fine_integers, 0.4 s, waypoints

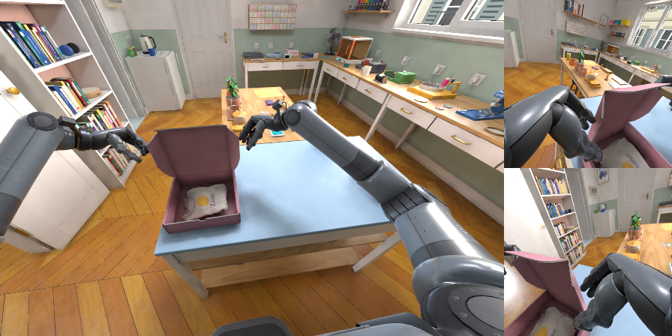R 654 -61 240, -17 73 -66, 97 24 0, 36, tips 12 0 123, 24 54 126, 6 52 125, -13 49 120. L 644 280 236, -14 -74 -66, -98 19 0, 36, tips 11 0 124, 24 -54 126, 6 -51 124, -13 -52 120. Base. Head -9 43. Camera 132 -12 580, 72 -11 -68, -15 -99 0
65351,-6136,23958,-14807,-18850,-6679,3633,1178,4,12297,2408,5407,12571,560,5166,12459,-1275,4904,12050,64363,27964,23647,15291,-18420,6906,3587,1148,-35,12359,2411,-5445,12606,560,-5100,12419,-1306,-5228,12014,0,0,0,-1500,7497

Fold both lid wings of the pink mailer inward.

65102,-4951,23938,-14808,-18841,-6683,3636,1194,74,12262,2397,5391,12660,560,5236,12421,-1283,4889,12044,63933,27482,23504,15282,-18431,6915,3593,1133,-114,12354,2428,-5743,12658,560,-5086,12413,-1334,-5177,11949,-5,0,-1,-1519,7497
